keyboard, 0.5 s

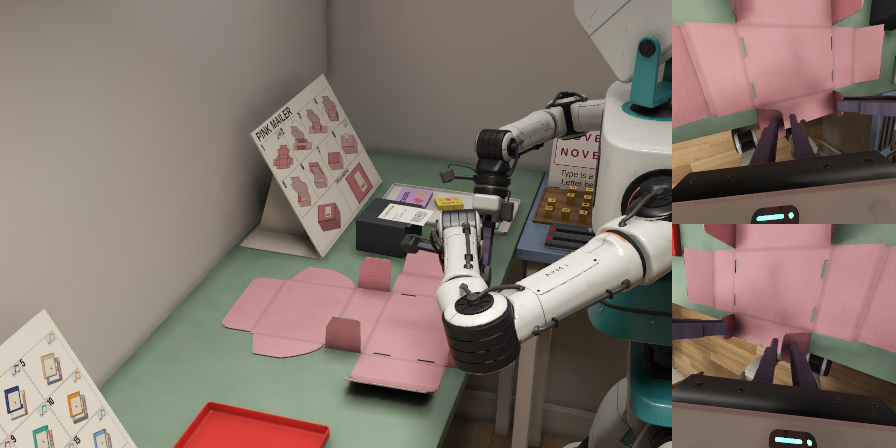R 259 905 1578, -12 90 -41, 25 43 87, 22. L 213 900 1427, 12 91 40, 26 -41 87, 22. Base. Camera 969, 0 44 90, 100 1 0

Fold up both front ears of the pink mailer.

R> a7 f40 s23 k4 j1 L> d7 f40 w23 i4 l1 B 0 -1 -0.1
